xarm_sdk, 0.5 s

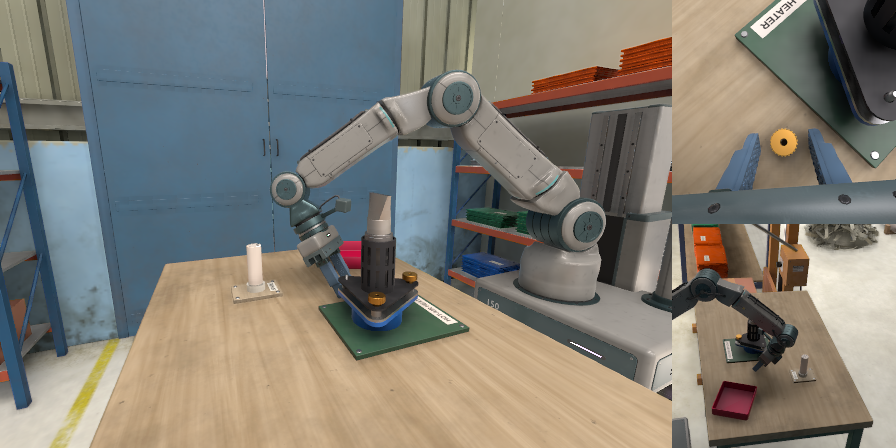R 539 -123 18, -38 35 -86, 67 74 0, 45. Camera 797 420 270, -39 -90 -20, -91 40 0
arm.set_servo_cartesian([538.6, -122.9, 17.6, 180.0, -31.0, 137.9])
arm.set_gripper_position(351)

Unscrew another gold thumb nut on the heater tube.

arm.set_servo_cartesian([515.6, -112.9, 59.6, 180.3, -20.1, 141.5])
